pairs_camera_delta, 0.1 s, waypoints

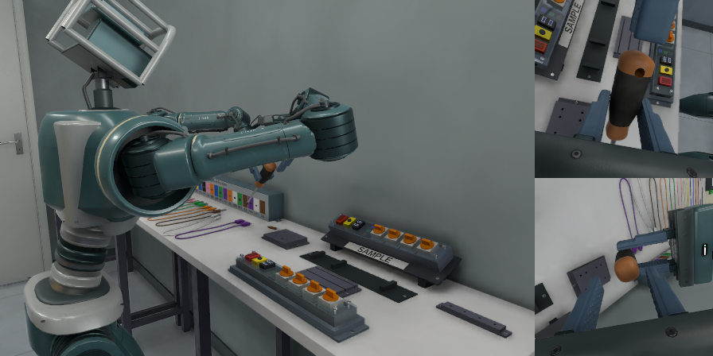R 25 -51 1127, -40 59 70, -42 -80 43, 50. L -10 -7 1188, 38 83 -40, -83 11 -55, 32. Base. Camera 1288, -1 -98 -18

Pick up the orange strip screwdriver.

R: position x=-5 y=+9 z=+13 rotation rx=+0.0 ry=+0.1 rz=+0.0 | L: position x=+0 y=+0 z=+0 grip=-32 | base forward=+0 left=+1 turn_left=+0.0
